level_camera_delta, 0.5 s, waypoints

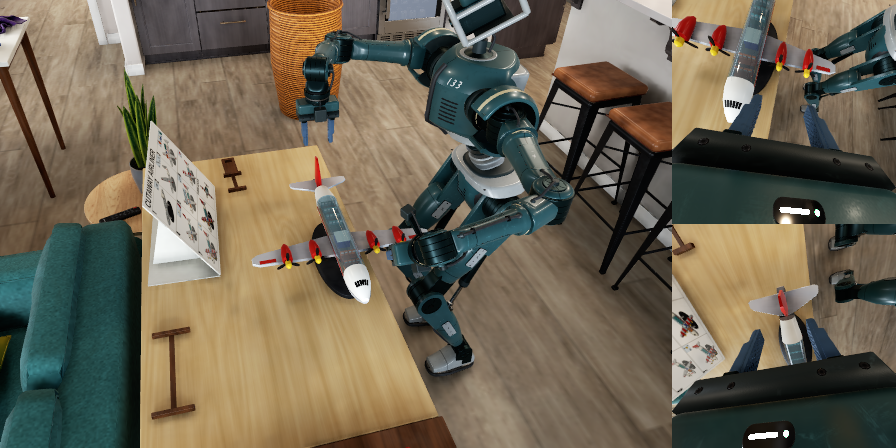R -47 809 1358, 0 100 0, 97 0 25, 60. L 161 847 926, -17 69 70, 97 -1 25, 59. Base. Camera 1069, 0 64 77, 100 -1 0

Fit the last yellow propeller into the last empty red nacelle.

done
